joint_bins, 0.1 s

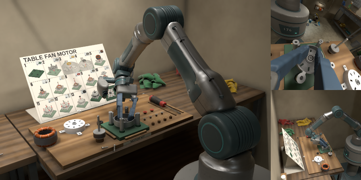R joints 4 45 88 24 98 11, 479 71 72, -69 45 -57, 46 88 14, 22. Torso joints 52. Base. Camera -441 611 579, 78 -51 -35, -56 -83 -2

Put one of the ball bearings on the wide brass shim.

128 127 128 128 129 128 98 128 128 128 128
